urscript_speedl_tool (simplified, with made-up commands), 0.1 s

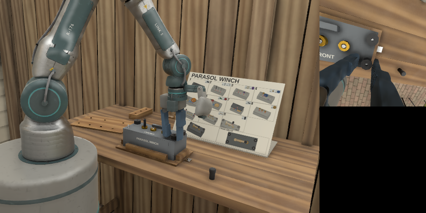R 79 369 938, 7 100 -4, 83 -8 -56, 36. Base. Camera 465, 1 27 96, 100 -4 0

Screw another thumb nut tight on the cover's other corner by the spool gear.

speedl(in_tool([0.037, -0.003, -0.002, -0.02, 0.17, -2.13]), a=5)
rq_move(153)
set_base([0.000, 0.000, 0.00])
